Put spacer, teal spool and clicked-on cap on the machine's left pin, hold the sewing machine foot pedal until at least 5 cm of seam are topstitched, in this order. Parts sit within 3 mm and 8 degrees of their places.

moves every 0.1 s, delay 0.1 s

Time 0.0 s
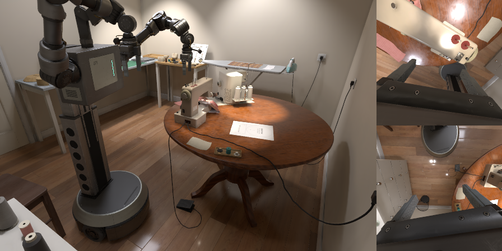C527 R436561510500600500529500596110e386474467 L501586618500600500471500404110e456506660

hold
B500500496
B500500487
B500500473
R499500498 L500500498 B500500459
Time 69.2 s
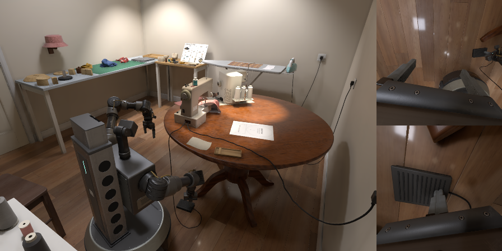C527 R508854574501600499600499502000e517743531 L419730654500600500572500431110e362651633

hold
hold
hold
hold
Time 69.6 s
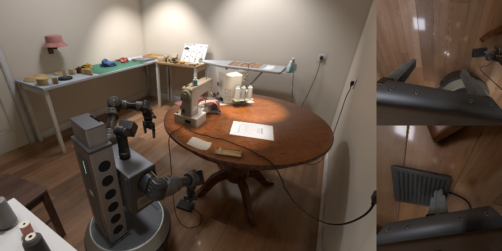C527 R508854574501600499600499502000e517743531 L419730654500600500572500431110e362651633

hold
hold
hold
hold
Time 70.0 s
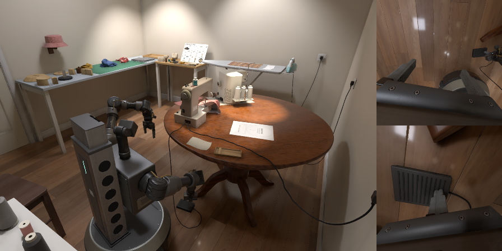C527 R508854574501600499600499502000e517743531 L419730654500600500572500431110e362651633

hold
hold
hold
hold
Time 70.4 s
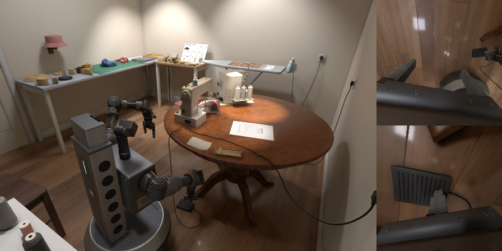C527 R508854575501600499600499502000e517743531 L419730654500600500572500431110e362651633

hold
hold
hold
hold
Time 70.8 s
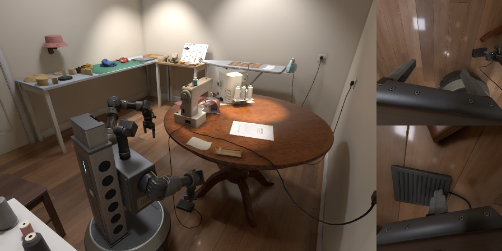C527 R508854575501600499600499502000e517743531 L419730654500600500572500431110e362651633

hold
hold
hold
hold
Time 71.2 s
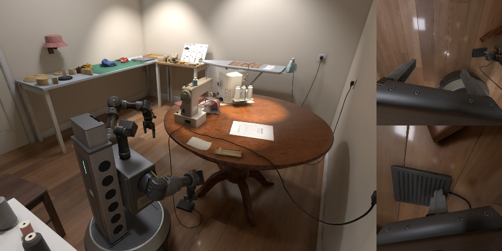C527 R508854575501600499600499502000e517743531 L419730654500600500572500431110e362651633

hold
hold
hold
hold
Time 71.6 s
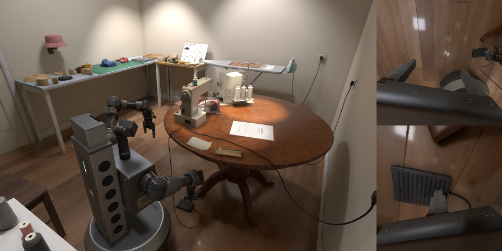C527 R508854575501600499600499502000e517743531 L419730654500600500572500431110e362651633

hold
hold
hold
hold
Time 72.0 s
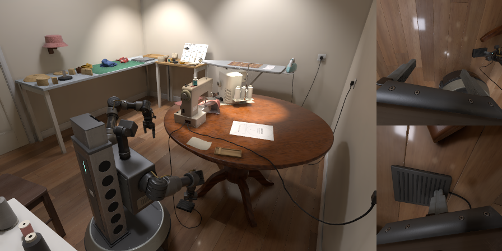C527 R508854575501600499600499502000e517743531 L419730654500600500572500431110e362651633

hold
hold
hold
hold
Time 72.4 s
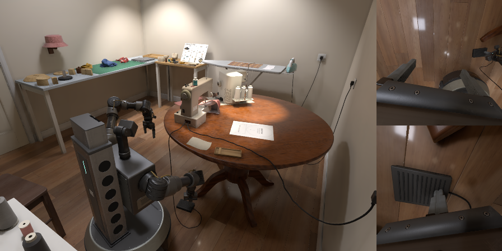C527 R508854575501600499600499502000e517743531 L419730654500600500572500431110e362651633

hold
hold
hold
hold
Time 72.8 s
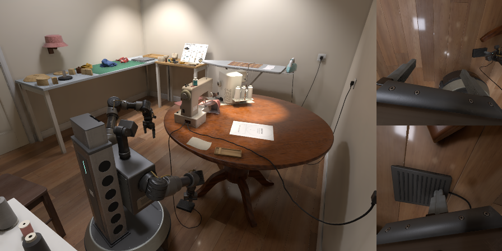C527 R508854575501600499600499502000e517743531 L419730654500600500572500431110e362651633

hold
hold
hold
hold
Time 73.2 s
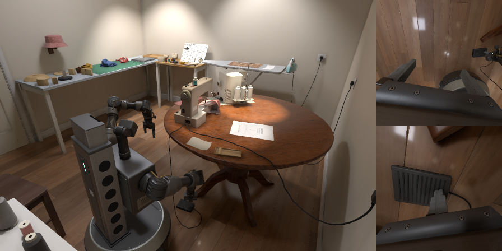C527 R508854575501600499600499502000e517743531 L419730654500600500572500431110e362651633

hold
hold
hold
hold
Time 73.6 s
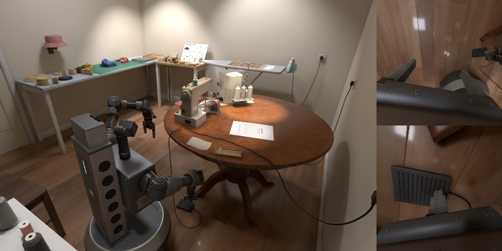C527 R508854575501600499600499502000e517743531 L419730654500600500572500431110e362651633

hold
hold
hold
hold
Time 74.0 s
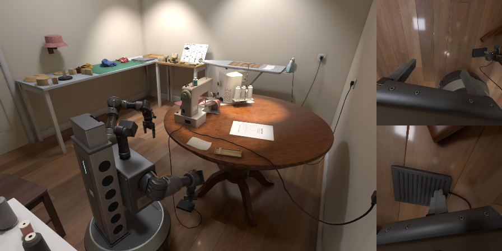C527 R508854575501600499600499502000e517743531 L419730654500600500572500431110e362651633

hold
hold
hold
hold
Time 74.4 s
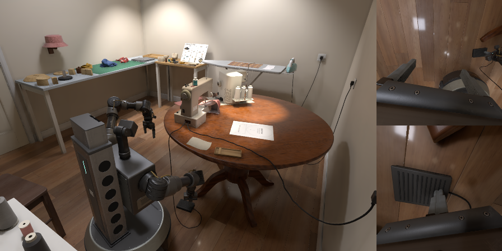C527 R508854575501600499600499502000e517743531 L419730654500600500572500431110e362651633

hold
hold
hold
hold
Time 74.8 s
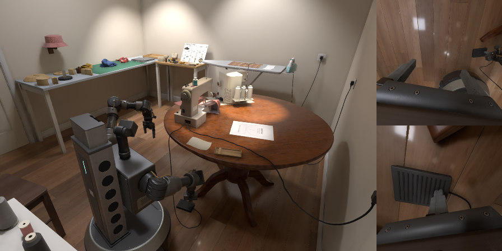C527 R508854575501600499600499502000e517743531 L419730654500600500572500431110e362651633

hold
hold
hold
hold
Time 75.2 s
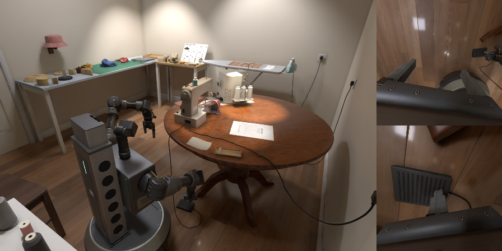C527 R508854575501600499600499502000e517743531 L419730654500600500572500431110e362651633

hold
hold
hold
hold
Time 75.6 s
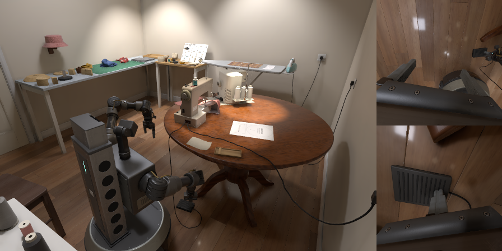C527 R508854575501600499600499502000e517743531 L419730654500600500572500431110e362651633

hold
R496503501
R496492501
R497484501
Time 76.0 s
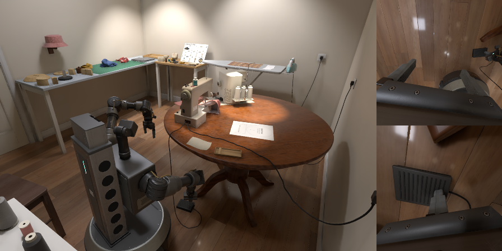C527 R508852575501600499600499502000e518742531 L419730655500600500572500431110e362651633

R498481499501500501540
R502480491501500500540
R504477482501500500540
R507481473501500500540
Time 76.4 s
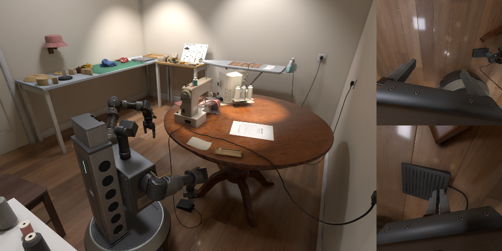C527 R508844573501600500600499502012e523736530 L419730655500600500572500431110e362651633

R508486469500500500540
R507490471500500501536e521488480
R506492476
R503496485
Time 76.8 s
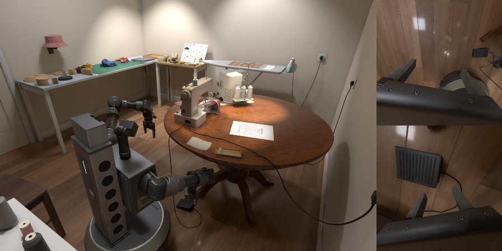C527 R510838562500600500600500502069e534730521 L420730655500600500572500431110e362650633

R501499494
hold
hold
hold
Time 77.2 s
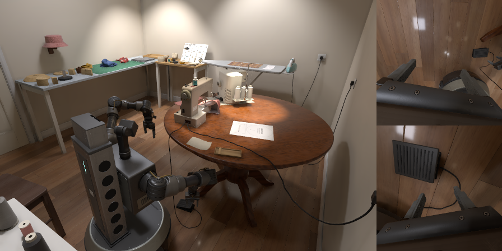C527 R511837559500600500600500502070e536729518 L420730655500600500572500431110e362650633

hold
hold
hold
hold
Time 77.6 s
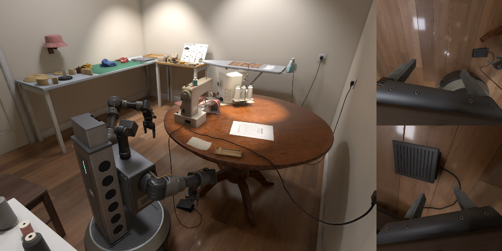C527 R511837559500600500600500502070e536729518 L420730655500600500572500431110e362650633

hold
hold
hold
hold
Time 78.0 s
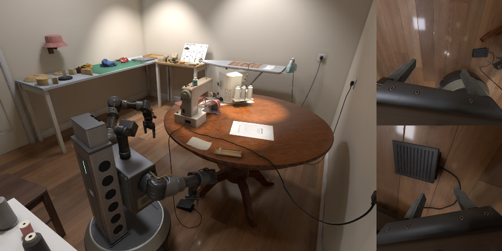C527 R511837559500600500600500502070e536729518 L420730655500600500572500431110e362650633

done
